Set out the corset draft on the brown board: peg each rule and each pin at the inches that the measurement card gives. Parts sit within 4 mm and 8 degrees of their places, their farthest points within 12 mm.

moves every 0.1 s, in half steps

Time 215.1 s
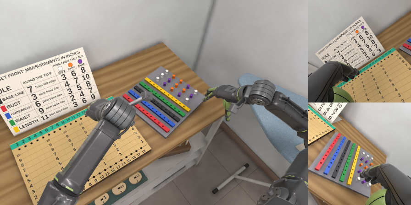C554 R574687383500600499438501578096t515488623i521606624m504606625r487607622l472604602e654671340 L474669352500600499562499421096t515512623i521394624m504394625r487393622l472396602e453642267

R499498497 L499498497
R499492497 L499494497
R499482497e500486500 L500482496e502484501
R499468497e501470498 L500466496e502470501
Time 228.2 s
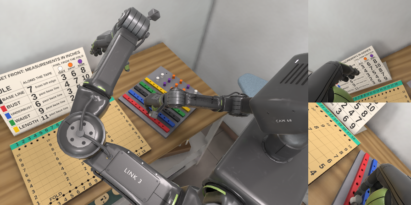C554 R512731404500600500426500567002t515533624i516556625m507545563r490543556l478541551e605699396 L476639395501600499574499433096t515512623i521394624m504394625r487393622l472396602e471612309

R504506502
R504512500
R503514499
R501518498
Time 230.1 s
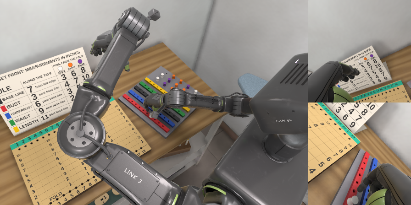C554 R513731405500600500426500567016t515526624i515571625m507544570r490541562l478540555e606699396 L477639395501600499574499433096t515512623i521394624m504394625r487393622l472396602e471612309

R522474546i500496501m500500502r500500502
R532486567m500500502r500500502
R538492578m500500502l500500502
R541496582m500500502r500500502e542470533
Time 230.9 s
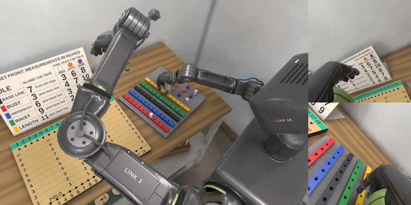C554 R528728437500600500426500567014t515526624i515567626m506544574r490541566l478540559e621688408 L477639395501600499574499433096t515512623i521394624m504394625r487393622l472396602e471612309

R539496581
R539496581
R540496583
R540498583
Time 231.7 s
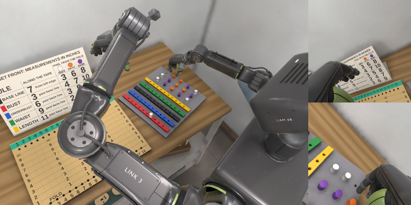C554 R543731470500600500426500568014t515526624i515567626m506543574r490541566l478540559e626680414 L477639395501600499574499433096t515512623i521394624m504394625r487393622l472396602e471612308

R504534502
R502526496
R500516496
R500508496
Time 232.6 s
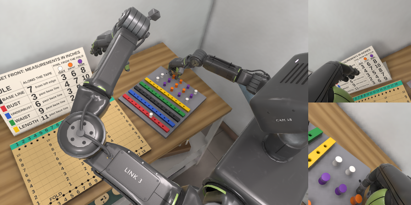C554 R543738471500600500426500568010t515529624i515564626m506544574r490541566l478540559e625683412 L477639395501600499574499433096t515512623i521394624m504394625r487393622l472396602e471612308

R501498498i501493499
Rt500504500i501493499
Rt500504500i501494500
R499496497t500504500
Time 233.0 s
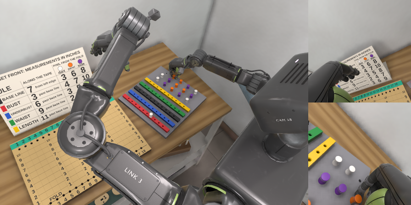C554 R543738471500600500426500568003t515532625i516558626m506544574r490541566l478540559e625683412 L477639395501600499574499433096t515512623i521394624m504394625r487393622l472396602e471612308

Rt500503499i500498499
Rt501509497i501491496m500500498r500500497l500500498
Rt502516494i503485493m500500497
Rr500500497l501500497
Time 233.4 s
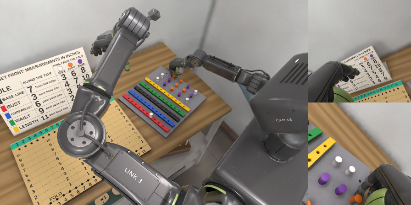C554 R543738471500600500426500568001t515534624i517556625m506544572r490541564l478540557e624683412 L477639395501600499574499433096t515512623i521394624m504394625r487393622l472396602e471612308

Rt502517495i503484494m500500497r500500497
Rm500500497r500500497l501501498
Rt501513496i501487495m500500497r500500497l501501498
Rt501508498i500491497m500500497r500500497l500500498
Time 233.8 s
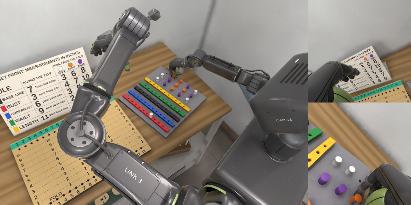C554 R543738471500600500426500568001t515534624i516557625m507544568r490541561l479540555e624683412 L477639395501600499574499433096t515512623i521394624m504394625r487393622l472396602e471612308

R499488497t501506498i500493497m500500497l500500498
R501474498m500500497r500501497l500500498
R497456492t502507498m500500497l500501498
R487442481i501493498
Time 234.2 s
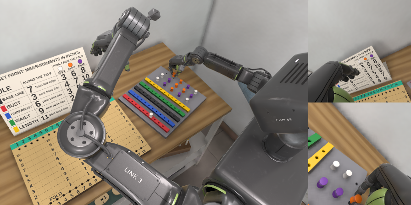C554 R542732470500600500426500568002t515533624i516557625m507544565r490541558l479541552e625681413 L477639395501600499574499433096t515512623i521394624m504394625r487393622l472396602e471612308

R471446464
R454464443m500501499r499501499
R442484428
R439494424
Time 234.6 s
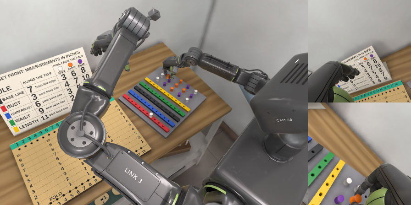C554 R532726458500600500426500568003t515533624i516557625m507545564r490542557l478541552e622682413 L476639395501600499574499433096t515512623i521394624m504394625r487393622l472396602e471612308

R439498424
R439496424e456520490
R440496422
R441498425t501508498
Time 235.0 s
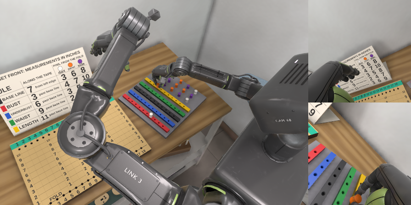C554 R519726441500600500426500568003t515533624i516557625m507545564r490542557l478541552e613687410 L477639395501600499574499433096t515512623i521394624m504394625r487393622l472396602e471612309

R441498425
R441498425
R439502424
R441504425
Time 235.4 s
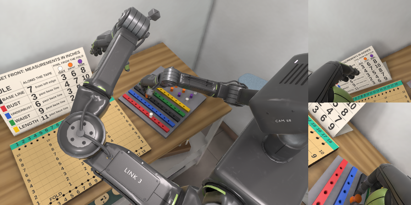C554 R505726425500600500426500568002t515533624i516557625m507545564r490542557l478541552e601692405 L477639395501600499574499433096t515512623i521394624m504394625r487393622l472396602e471612309

R448512433
R463522453
R480522473
hold
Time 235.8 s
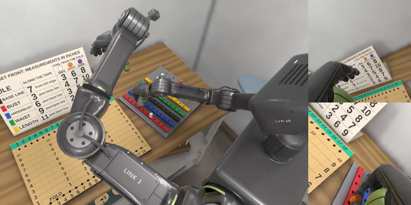C554 R498730417500600500426500568002t515533624i516557625m507545564r490542557l478541552e593695400 L476639395501600499574499433096t515512623i521394624m504394625r487393622l472396602e471612309

hold
hold
hold
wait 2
R501500498
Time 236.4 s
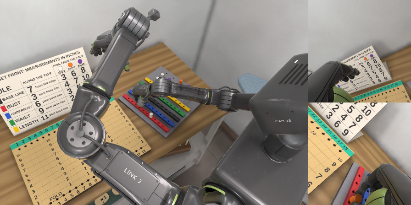C554 R498730417500600500426500567002t515533624i516557625m507545564r490542557l478541552e593695399 L476639395501600499574499433096t515512623i521394624m504394625r487393622l472396602e471612309

hold
hold
hold
R502502501
R503508504
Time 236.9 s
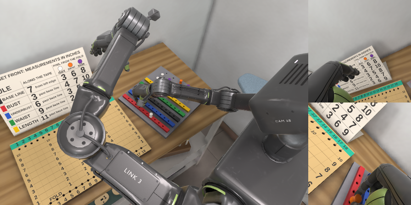C554 R498731417500600500426500567002t515533624i516557625m507545564r490542557l478541552e593695399 L476639395501600499574499433096t515512623i521394624m504394625r487393622l472396602e471612309

R501514503
R500516500
R501518498
R501518498
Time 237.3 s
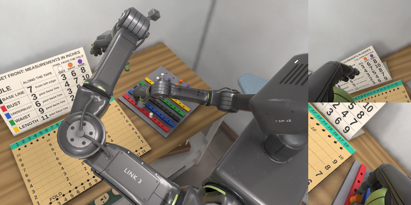C554 R498734418500600500426500568002t515533624i516557625m507545564r490542557l478541552e593696399 L477639395501600500574499433096t515512623i521394624m504394625r487393622l472396602e471612309

Rt500509498i501491497
R503506499t501511497i502489496r500501499l500501499
Rt501513496i502488495m500500499
Rt501514495i502487495
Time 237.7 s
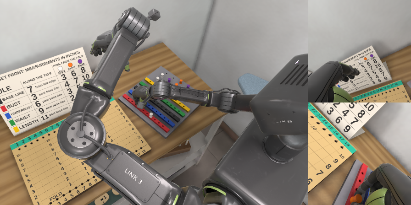C554 R498735418500600500426500567002t515533624i516556625m507545563r490543556l478542551e593696398 L477639395501600500574499433096t515512623i521394624m504394625r487393622l472396602e471612309

Rt501512496i502489496
Rt500504499i500497499m500500501
R503502499t500499500i500501500m500500501
Rt500497500i500504500
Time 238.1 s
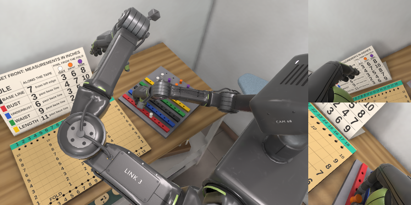C554 R498735418500600500426500567003t515533624i516557625m507545564r490543556l478542551e593696398 L476639395501600499574499433096t515512623i521394624m504394625r487393622l472396602e471612309

R501500498t500495500i499505500
R502498496t500492500i499510500m500500502r500498504l500500503
R504494497t500492500m500497505r500499503l501498505
R504476497t500493500m500499504r500498507l501497506e497490510
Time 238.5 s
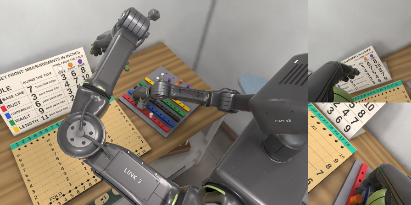C554 R498735418500600500426500568014t515526624i515565625m507544566r490541559l478542553e593696398 L476639395501600499574499433096t515512623i521394624m504394625r487393622l472396602e471612309

R504458500t500500501i500501500m500498505l500499503
R523460513t500503500m500499504r500500504l500500502
R548474525r500500502l501499502
R567486537t500502500m499500502r500500502l501499503
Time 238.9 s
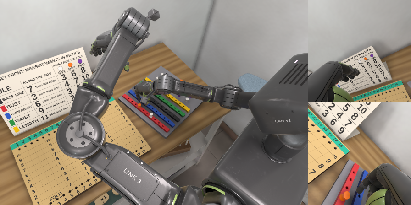C554 R504728420500600500426500568013t515526624i515567625m507542571r490541564l478540557e598694402 L476639395501600500574499433096t515512623i521394624m504394625r487393622l472396602e471612309

R578492542m499501502
R583498544r500500502
R582498546r500500501
R578498544m500501502
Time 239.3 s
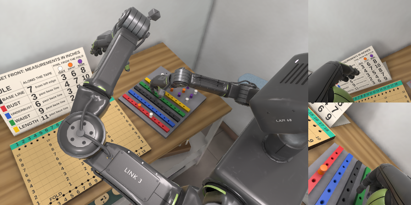C554 R521728430500600500426500568013t515527625i515567625m506543573r490540566l479539560e615691406 L477639395501600499574499433096t515512623i521394624m504394625r487393622l472396602e471612309

R579496543e578468518
R581498544
R580496545
R580498545
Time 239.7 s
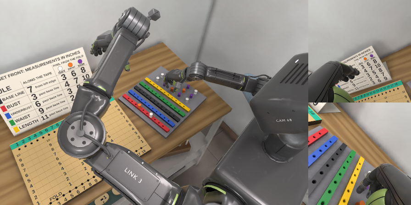C554 R538728441500600500426500568014t515527625i515567625m506543574r490540566l479539560e632684409 L477639395501600499574499433096t515512623i521394624m504394625r487393622l472396602e471612309

R581498544
R581500544
R578504542
R561516534
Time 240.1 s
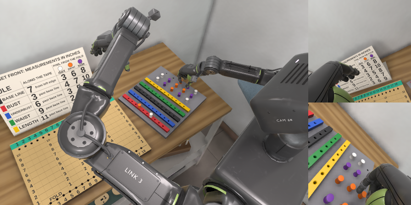C554 R556729451500600500426500568014t515527625i515567625m506543574r490540566l479539560e647673410 L477639395501600499574499433096t515512623i521394624m504394625r487393622l472396602e471612308

R542526523
R520532510
R504532500
R500528496
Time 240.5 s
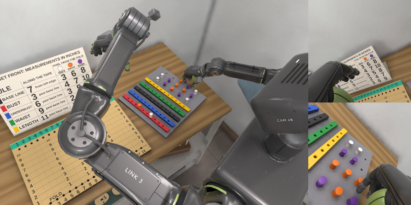C554 R561736454500600500426500568014t515527625i515567625m506543574r490540566l479539560e649673408 L477639395501600499574499433096t515512623i521394624m504394625r487393622l472396602e471612308

R502518496
R502508496
hold
R499498497
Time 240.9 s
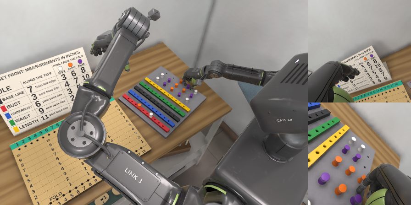C554 R562738454500600500426500568014t515527625i515567625m506543574r490540566l479539560e649674408 L477639395501600499574499433096t515512623i521394624m504394625r487393622l472396602e471612308

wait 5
R499496497
hold
hold
hold
Rt500506500i500497501
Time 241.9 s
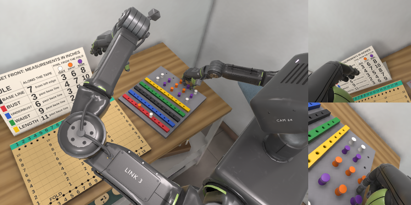C554 R561738454500600500426500568014t515527625i515567625m506543574r490540566l479539560e648674408 L477639395501600499574499433096t515512623i521394624m504394625r487393622l472396602e471612308

R502496496
Ri500496500
Rt500505500i500493500
Rt500505500
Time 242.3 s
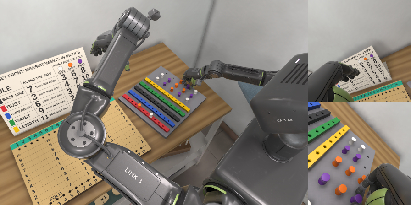C554 R562738454500600500426500568005t515533625i515563626m506543574r490540566l479539560e649674408 L477639395501600499574499433096t515512623i521394624m504394625r487393622l472396602e471612308

R499494497t500505500i501494500
R499482497t500501499i501496499
R497466496t500507497i501491497m500500499r500500499l500500499
R487450494t501513495i502486495m500500497r500500497l500500497
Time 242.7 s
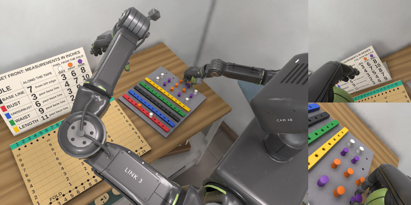C554 R561735454500600500426500568002t515534625i516558626m506544574r490540566l479539560e649673408 L477639395501600499574499433096t515512623i521394624m504394625r487393622l472396602e471612308

R472442489t502519493i503483493l501500497
R445454480m500500497r500500497
R421474471m500500497r500500497l501501497
R409490467m500500497
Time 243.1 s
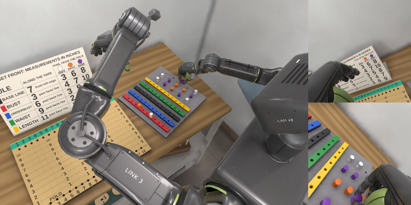C554 R550726450500600500426500568000t515535624i517557625m506544571r490540562l479539556e641676411 L477639395500600499574499433096t515512623i521394624m504394625r487393622l472396602e471612308

R408496469m500500497r500500497
R410498470t503517494m500500497r500501497l500500498
R411496468
R409496467m500500497r500501497l500500498
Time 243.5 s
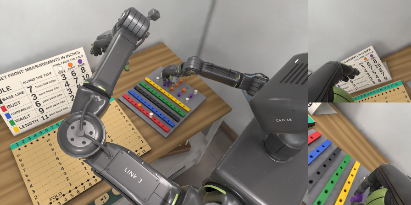C554 R530726444500600500426500568000t515535624i517557625m506544567r490541559l479540553e623686410 L476639395501600499574499433096t515512623i521394624m504394625r487393622l472396602e471612308

R409498467
R408498469i502484494m500500497r500501498l500501498
R408498469
R411498468e412500489
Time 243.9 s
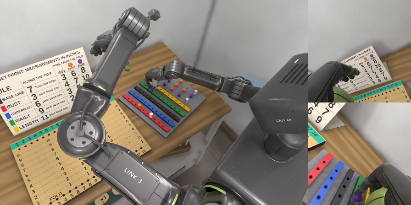C554 R510726438500600500426500568000t515535624i516558625m506544564r490542557l478541551e603689408 L476639395501600499574499433096t515512623i521394624m504394625r487393622l472396602e471612309

R411498468t503517494m500501499r499501499l500501500
R410500470
R413506469
R434516475
